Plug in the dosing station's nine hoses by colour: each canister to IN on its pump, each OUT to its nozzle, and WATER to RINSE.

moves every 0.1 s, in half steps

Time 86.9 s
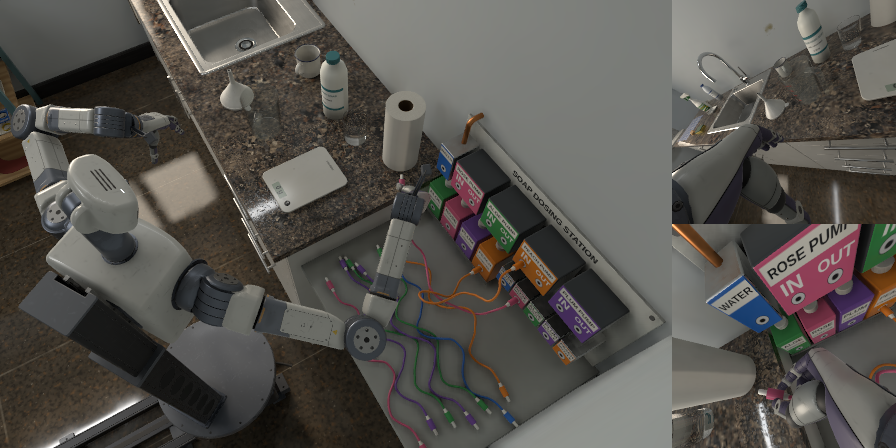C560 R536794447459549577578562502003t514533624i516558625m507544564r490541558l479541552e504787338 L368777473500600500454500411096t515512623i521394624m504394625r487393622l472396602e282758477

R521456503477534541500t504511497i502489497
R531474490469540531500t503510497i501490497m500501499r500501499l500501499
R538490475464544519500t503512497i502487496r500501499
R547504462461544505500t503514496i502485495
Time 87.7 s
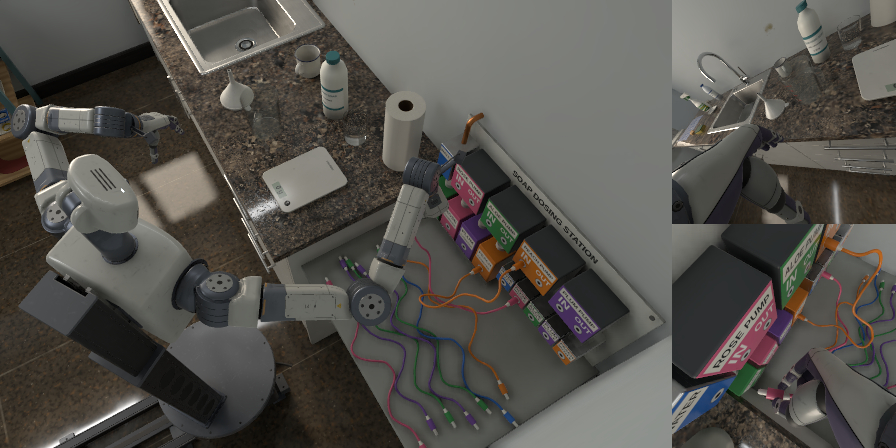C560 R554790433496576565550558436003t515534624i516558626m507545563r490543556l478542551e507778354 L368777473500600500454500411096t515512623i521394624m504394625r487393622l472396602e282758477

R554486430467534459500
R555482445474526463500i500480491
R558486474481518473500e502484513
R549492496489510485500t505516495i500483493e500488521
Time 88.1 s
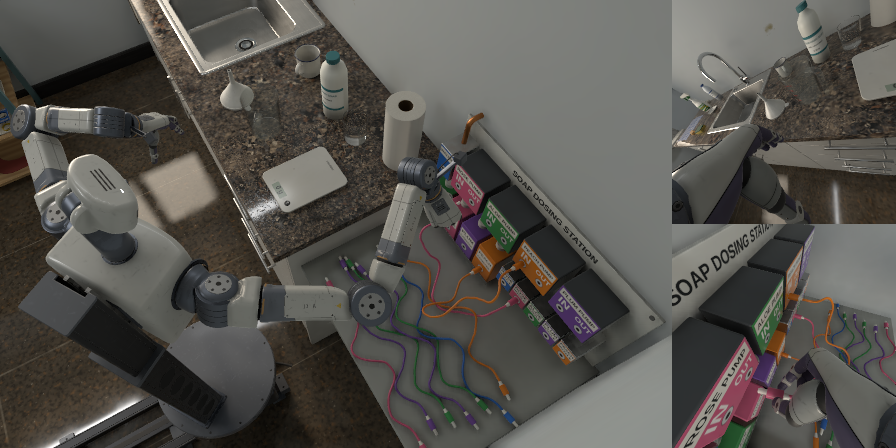C560 R564788422524583550548534419003t515534624i516558626m507545563r490543556l478542551e508775353 L368777473500600500454500411096t515512623i521394624m504394625r487393622l472396602e282758477

R526496504t504518493i503482493e499492516
R507500504499500499500t504517494i503484494
Rt502511497i501490497
R499500499t502509497i501492497
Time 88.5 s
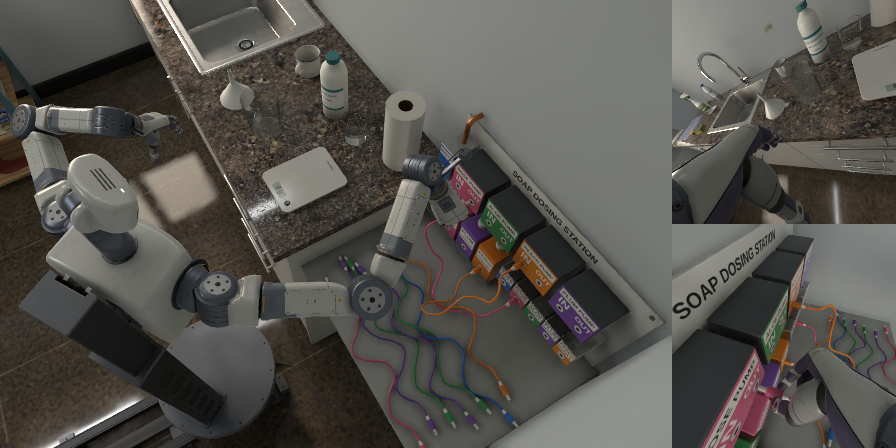C560 R569787422529584546547530417003t517533624i516558626m507545563r490543556l478542551e508774355 L368777473500600500454500411096t515512623i521394624m504394625r487393622l472396602e282757477

hold
R500500500i501490497
Rt498503499i501495499
Rt496497502i499502502m500499512r500497510l501497509
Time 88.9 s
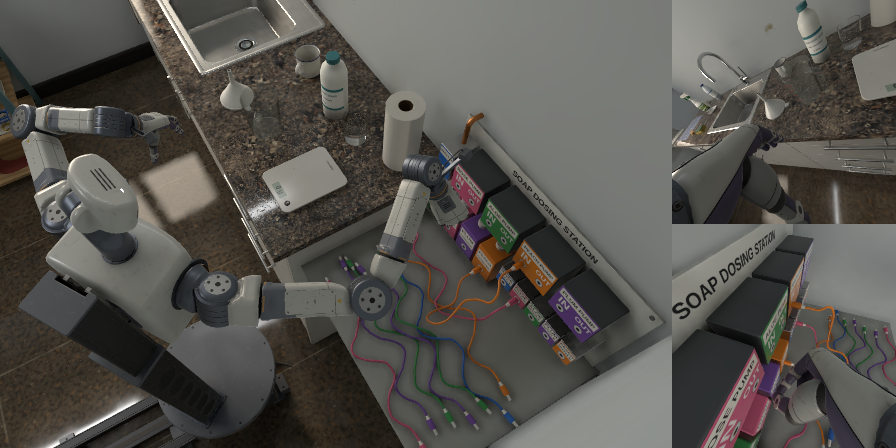C560 R569787422529584546547530417000t519540622i517552624m507545563r490543556l478542551e508774355 L368777473500600500454500411096t515512623i521394624m504394625r487393622l472396602e282757477

Rt497498502i500500502
Rt498500502i500499501
Rt499499501i500499500r500500502l500500502
R485510505500492503500t499488500i498516499r500500501
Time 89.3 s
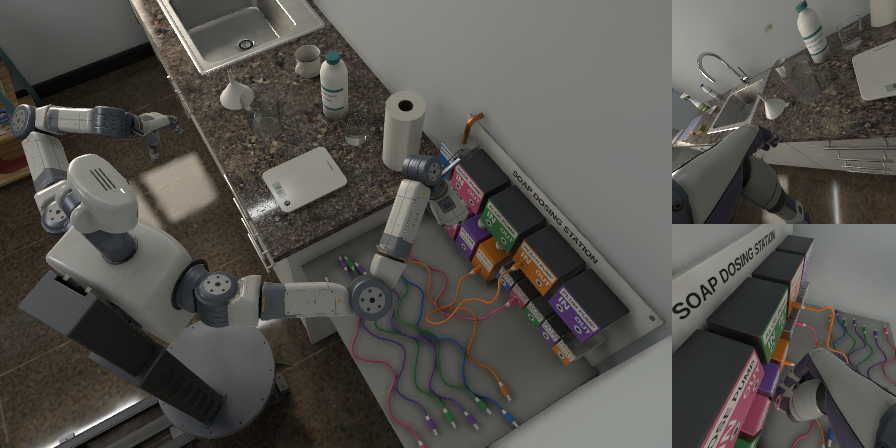C560 R569787422529584546547530417000t515538624i517552626m507544574r490540565l479539559e508774355 L368777473500600500454500411096t515512623i521394624m504394625r487393622l472396602e282757477

R465526512502482507500
R447544520503468511500i499514500
R435556531505454512500
R435560536506444511500
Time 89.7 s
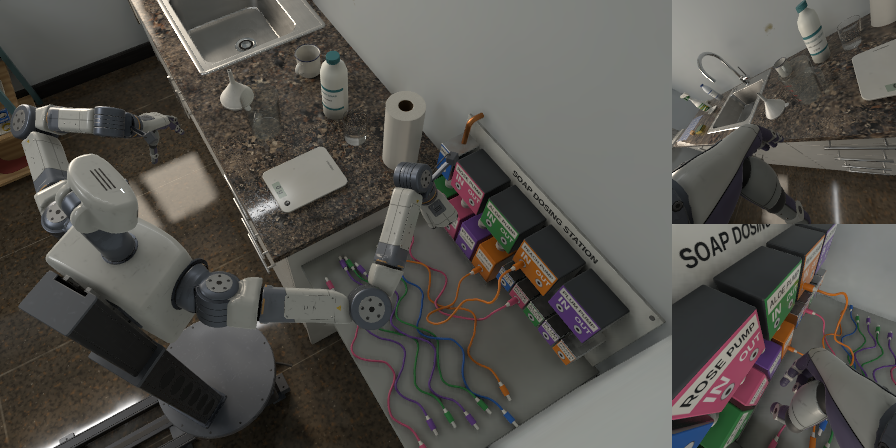C560 R559795426513584552561535429015t514526624i515568626m507544575r490540566l479539559e507777349 L368777473500600500454500411096t515512623i521394624m504394625r487393622l472396602e282757477

R444556539509442508500
R454550539511442502500
R460546539514440496500
R465544536517440493500e495504458
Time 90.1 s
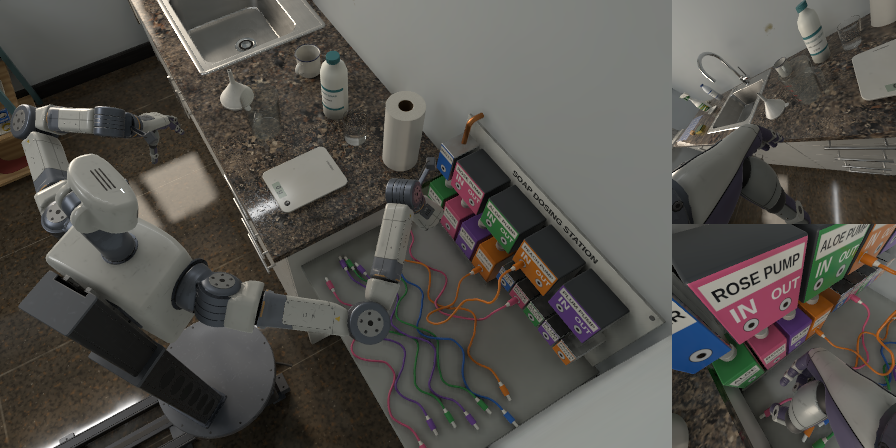C560 R549804434491581558581540456015t515526624i515568626m507544575r490540566l479539559e506781341 L368777473500600500454500411096t515512623i521394624m504394625r487393622l472396602e282757477

R471540533516442491500e495500461
R475538528516446485500e495498466
R477538525516446482500
R481540518516448476500
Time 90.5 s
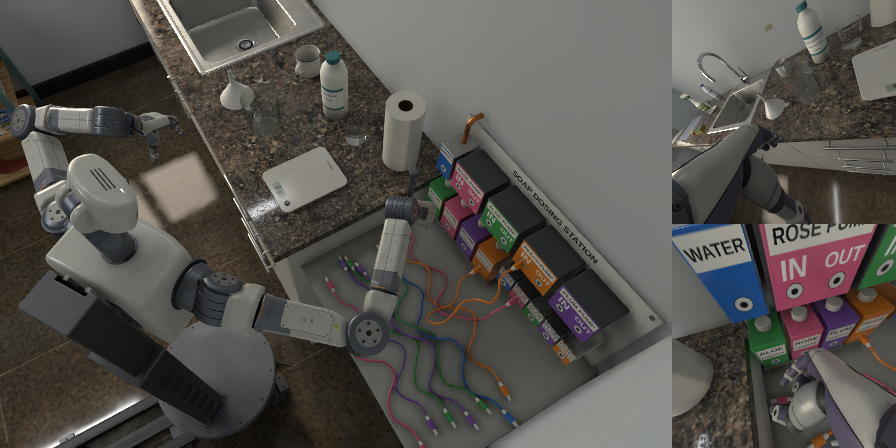C560 R542813441473576559594533501015t515526624i515568626m507544575r490540566l479539559e505781334 L368777473500600500454500411096t515512623i521394624m504394625r487393622l472396602e282757477

R484544512513450471500
R486552504511454464500
R490558496508460458500
R498566496505472467500
